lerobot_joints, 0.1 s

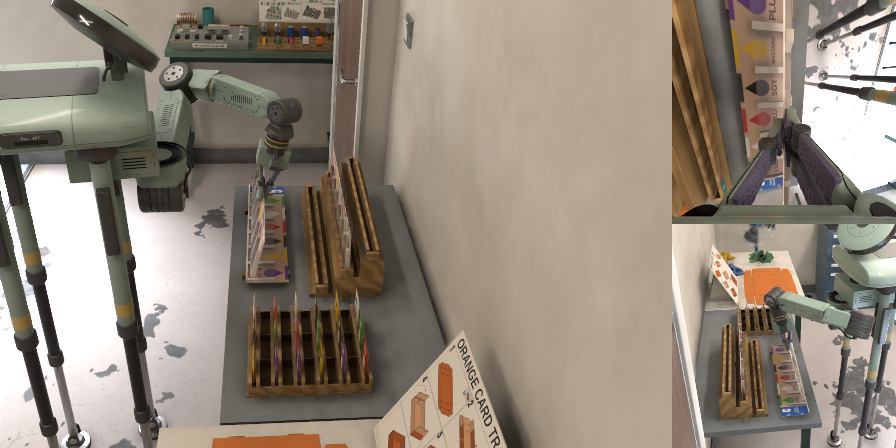R joints -81 113 69 130 50 100 46, 493 59 150, -23 4 -97, -96 17 24, 1. Torso joints 608. Base. Camera 222 -1566 1108, 24 81 -54, 97 -26 4
{"j1.pos": -81.2, "j2.pos": 113.3, "j3.pos": 69.3, "j4.pos": 129.7, "j5.pos": 49.8, "j6.pos": 99.8, "j7.pos": 46.3, "grip.pos": 1, "t1.pos": 607.7, "forward.pos": 0.0, "left.pos": 0.0, "turn_left.pos": 0.0}

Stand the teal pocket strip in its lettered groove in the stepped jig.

{"j1.pos": -82.3, "j2.pos": 113.6, "j3.pos": 67.1, "j4.pos": 129.9, "j5.pos": 49.5, "j6.pos": 100.0, "j7.pos": 46.2, "grip.pos": 0, "t1.pos": 607.6, "forward.pos": 0.0, "left.pos": 0.0, "turn_left.pos": 0.0}
